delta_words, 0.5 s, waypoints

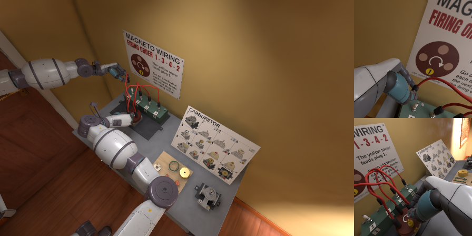R -231 788 543, 3 66 75, 99 5 -9, 3, tips 22 42 154, 24 75 156, 9 56 78. L -284 754 809, 73 66 -16, -16 -5 -99, 2, tips 20 -43 154, 24 -75 156, 9 -55 79. Base. Camera 953, 6 83 56, 100 -8 0

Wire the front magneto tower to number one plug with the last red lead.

R left 18 down 10 away 21 tipaway 3 tipright 2 close 3t501512496i502488497m500500500 L right 17 down 13 near 22 tipnear 2 tipright 1 close 2t503489497i501510497m500500501 B500500500
